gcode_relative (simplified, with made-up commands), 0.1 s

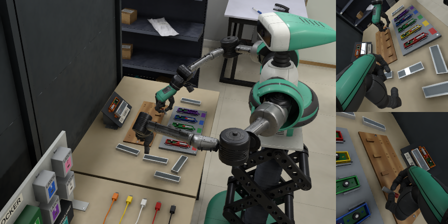R 516 -52 879, 1 -1 -100, 78 62 0, 1, tips 17 35 106, 19 56 108, 7 45 65, -10 42 58, -22 41 53. L 491 311 958, 0 0 -100, -17 98 0, 25, tips 16 -19 106, 16 -74 108, 7 -44 74, -10 -40 66, -21 -39 59. Base. Camera 194 1429 1946, 16 -80 -57, -97 -24 6

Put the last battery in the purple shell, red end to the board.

T1 G91 G1 X-15.6 Y-8.9 Z0.4 A0.0 B-0.1 C6.4 S0.0
T2 G91 G1 X0.0 Y0.0 Z0.0 A0.0 B0.0 C0.0 S25.2
